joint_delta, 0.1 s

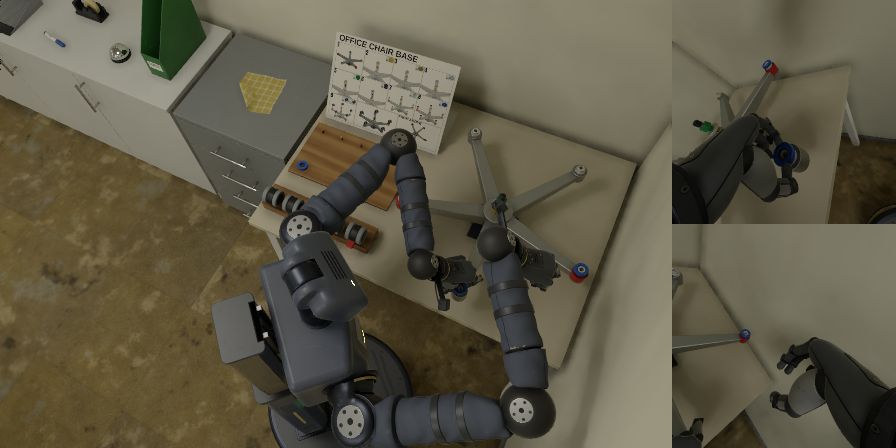R joints 116 20 -89 98 -102 101 -85, 531 -39 1099, 0 0 -100, 94 -34 0, 35, tips 15 22 124, 24 72 126, 7 72 126, -10 40 66, -21 39 60. L joints 95 30 -103 133 50 -87 105, 421 53 883, 0 -1 -100, -100 4 0, 17, tips 17 -25 106, 17 -68 107, 6 -45 62, -10 -43 56, -22 -42 51. Torso joints 615. Base. Camera 91 -404 2300, 4 47 -88, 95 -29 -11

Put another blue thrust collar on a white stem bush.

R498501499503498499502499t500499500m500500500r500500500l500500500 L497496486497488507508485t500492498i502511496m500500500r500500500l500500500 T502 B500500500
